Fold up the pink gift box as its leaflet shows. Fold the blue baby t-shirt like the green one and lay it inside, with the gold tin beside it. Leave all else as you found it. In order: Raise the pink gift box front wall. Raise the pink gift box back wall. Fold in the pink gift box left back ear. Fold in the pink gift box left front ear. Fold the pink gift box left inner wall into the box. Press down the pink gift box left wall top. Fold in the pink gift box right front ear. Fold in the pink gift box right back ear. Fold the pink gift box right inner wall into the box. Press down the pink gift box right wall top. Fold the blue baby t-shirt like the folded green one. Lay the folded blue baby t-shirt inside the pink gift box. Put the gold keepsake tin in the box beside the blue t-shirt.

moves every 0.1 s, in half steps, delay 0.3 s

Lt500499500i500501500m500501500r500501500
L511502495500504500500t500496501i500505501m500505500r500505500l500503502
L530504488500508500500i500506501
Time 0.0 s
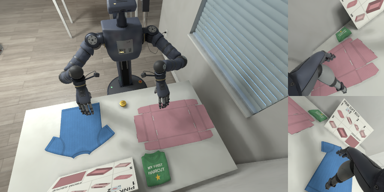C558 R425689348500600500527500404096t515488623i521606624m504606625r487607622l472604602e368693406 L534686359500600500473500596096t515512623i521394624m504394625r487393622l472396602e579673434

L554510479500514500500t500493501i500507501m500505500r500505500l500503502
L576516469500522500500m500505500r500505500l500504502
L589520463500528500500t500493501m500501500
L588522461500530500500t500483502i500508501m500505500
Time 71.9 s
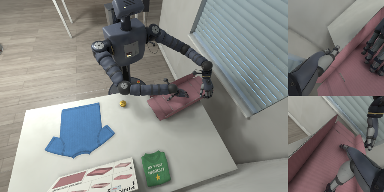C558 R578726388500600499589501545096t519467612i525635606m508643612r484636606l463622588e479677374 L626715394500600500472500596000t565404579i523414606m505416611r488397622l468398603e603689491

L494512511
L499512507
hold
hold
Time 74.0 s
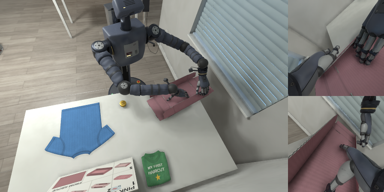C558 R578726388500600499589501545096t519467612i525635606m508643612r484636606l463622588e479677374 L622717401500600499472501596000t565404579i523416606m505415611r488397622l468398603e603690501

L508504489i500502500
L516498477i500501500
L522496468
L526502461m500501500
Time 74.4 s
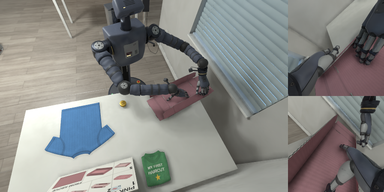C558 R577726388499600499589501545096t519467612i525635606m508643612r484636606l463622588e479677374 L622717401500600499472501596000t565404579i523416606m505415611r488397622l468398603e603690500

L527506459i500503499m500498501
L529502458
L530494460
L523480469
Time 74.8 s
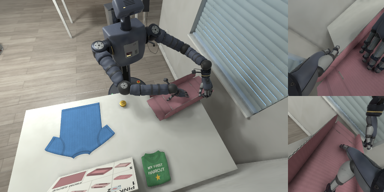C558 R577726388500600499589501545096t519467612i525635606m508643612r484636606l463622588e479677374 L626715394500600500472500596000t565404579i523416606m505418610r488397622l468398603e603689493

L516468482
L510464493
L505470497
L503484496
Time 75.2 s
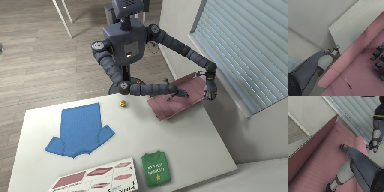C558 R577726388500600499589501545096t519467612i525635606m508643612r484636606l463622588e479677374 L631711387500600500472500596000t565404579i523419605m505416611r488397622l468398603e602687483

hold
hold
hold
hold
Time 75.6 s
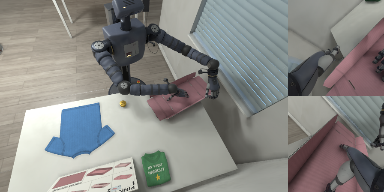C558 R577726388500600499589501545096t519467612i525635606m508643612r484636606l463622588e479677374 L631705387500600500472500596000t565404579i523419605m505416611r488397622l468398603e603684481

L505500487497500499500
L506496475493500499500
L506490460488500497500
L509486447484502494500e496492478
L508482441481502493500e494494472
L510480440480500496500
